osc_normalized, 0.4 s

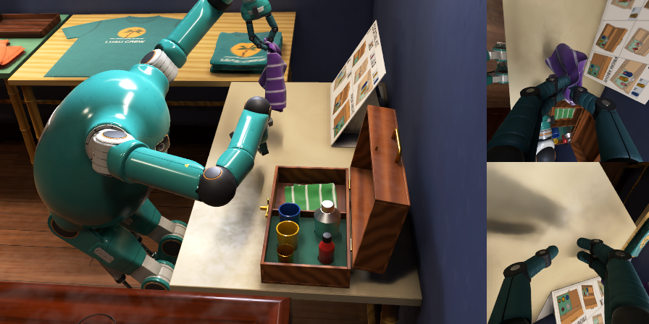R 434 52 881, -10 56 -82, -47 70 54, 28, tips 0 -23 146, 12 22 146, -12 22 146. L 452 237 1124, 26 0 -97, 95 18 25, 0, tips 0 5 146, 12 -4 146, -12 -7 147. Base. Camera 640 -1384 1825, -14 81 -57, 99 13 -6

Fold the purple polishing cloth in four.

[0.000, 0.000, 0.000, 0.000, 0.000, 0.000, 0.55, 0.000, 0.000, 0.000, 0.000, 0.000, 0.000, 0.000, 0.000, 0.000, 0.000, 0.000, 0.000, 0.000, 0.000, 0.000, 1.00, 0.000, 0.000, 0.000, 0.000, 0.000, 0.000, 0.000, 0.000, 0.000, 0.000, 0.000, 0.000]
